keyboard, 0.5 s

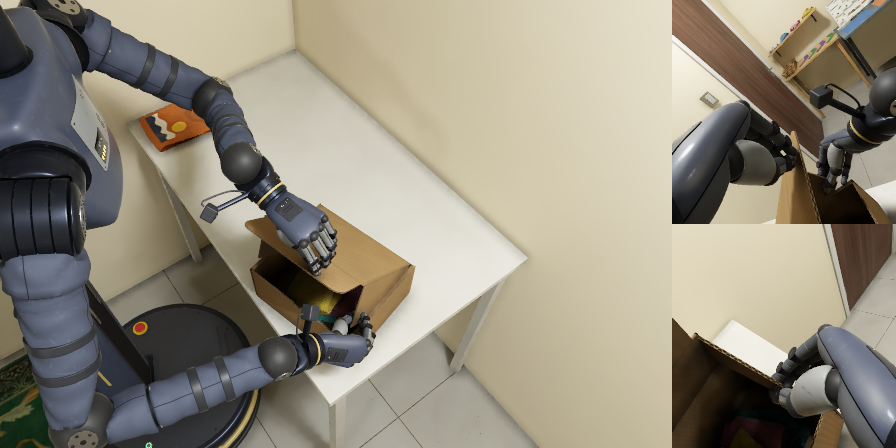R 48 989 481, 27 49 83, 89 19 -40, 0, tips 15 35 125, 20 50 125, 5 51 124, -13 61 121, -27 49 109. L -38 823 504, 37 90 -25, -62 44 65, 0, tips 14 -44 124, 21 -54 126, 4 -50 125, -12 -51 121, -27 -53 110. Base. Camera 1933, 0 81 59, 100 0 0

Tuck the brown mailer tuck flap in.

L> a6 f13 s7 i1 l1
